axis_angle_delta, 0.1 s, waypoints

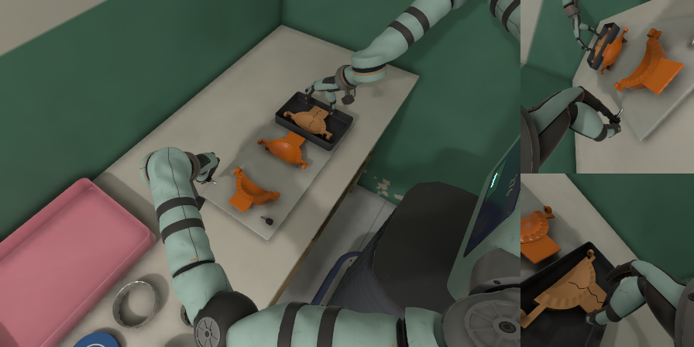R 498 -247 64, 0 0 -100, 100 -3 0, 63, tips 13 2 105, 17 77 105, 3 76 106. L 603 131 67, 23 0 -97, -1 100 0, 5, tips 14 -26 104, 13 -49 106, 6 -38 52. Base. Camera 251 357 678, 34 -42 -84, -81 -59 -3

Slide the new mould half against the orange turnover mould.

right position: 0.2 7.1 1.2; rotation: -0.05 0.06 1.00 0.6; gripper: 6.3; thumb: 0.0 0.0 0.0; index: 0.0 0.1 0.0; middle: 0.0 0.0 0.0
left position: 0.0 0.0 0.0; rotation: 0.99 -0.13 0.10 0.4; gripper: 0.0; thumb: 0.1 -1.1 -0.3; index: 0.1 1.0 -0.3; middle: 0.0 0.0 0.0
base: 0.0 0.1 0.0
